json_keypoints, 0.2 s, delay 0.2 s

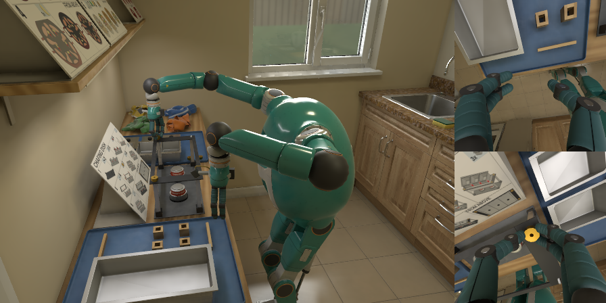R 575 -292 185, 0 1 -100, -39 -92 0, 15, tips 0 -16 145, 12 16 146, -12 16 146. L 360 342 200, 0 1 -100, -25 -97 -1, 57, tips 0 38 145, 12 -37 147, -12 -37 147. Base. Camera 456 1148 775, -13 -89 -43, -99 15 -1
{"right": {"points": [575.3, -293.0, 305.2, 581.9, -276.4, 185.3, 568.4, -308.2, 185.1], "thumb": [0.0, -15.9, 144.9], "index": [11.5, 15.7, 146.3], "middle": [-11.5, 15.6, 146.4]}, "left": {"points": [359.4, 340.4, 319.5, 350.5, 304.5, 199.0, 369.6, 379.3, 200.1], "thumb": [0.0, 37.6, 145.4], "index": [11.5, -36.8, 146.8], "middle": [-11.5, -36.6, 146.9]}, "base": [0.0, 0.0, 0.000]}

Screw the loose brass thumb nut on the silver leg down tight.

{"right": {"points": [577.0, -292.7, 306.1, 587.1, -288.5, 186.2, 567.9, -293.9, 186.0], "thumb": [0.0, 12.7, 128.6], "index": [11.5, -7.6, 135.5], "middle": [-11.5, -8.1, 135.6]}, "left": {"points": [359.4, 340.9, 319.3, 350.4, 304.8, 198.8, 369.6, 380.0, 199.9], "thumb": [0.0, 37.8, 145.4], "index": [11.5, -37.6, 146.8], "middle": [-11.5, -37.0, 147.0]}, "base": [0.1, 0.1, 0.000]}
